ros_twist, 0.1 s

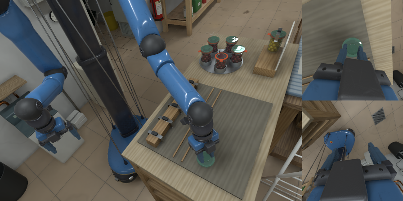R 316 -288 134, 0 0 -100, 0 -100 0, 94. L 661 151 54, 18 -2 -98, -10 -99 0, 34. Base. Camera 871 -74 719, -65 23 -73, 51 84 -19

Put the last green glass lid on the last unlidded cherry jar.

right_twist: {linear: {x: 0.000, y: 0.000, z: 0.000}, angular: {x: 0.00, y: 0.00, z: 0.00}}
right_gripper: {position: 0.094}
left_twist: {linear: {x: -0.129, y: 0.157, z: 0.082}, angular: {x: -0.01, y: 0.03, z: 0.39}}
left_gripper: {position: 0.000}
cmd_vel: {linear: {x: 0.000, y: 0.000}, angular: {z: 0.00}}
